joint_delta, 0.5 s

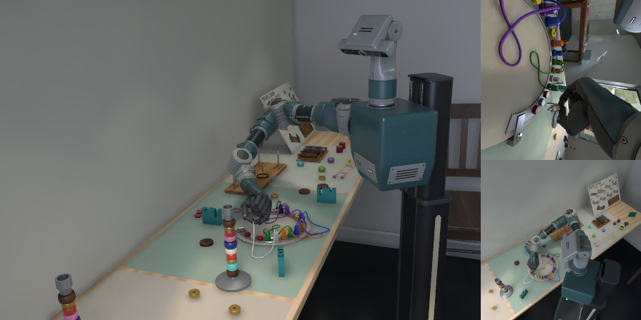R joints 80 65 -101 116 136 -42 -141, 424 -65 59, 47 58 -66, -78 62 -1, 0, tips 14 41 106, 20 47 107, 7 45 63, -10 43 56, -22 42 51. Torso joints 625. Base. Camera 679 1215 699, -17 -93 -32, -98 20 -6

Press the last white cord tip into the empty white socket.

R508500506502500493512501t504504499i500497498m500499504r500498504l501499503
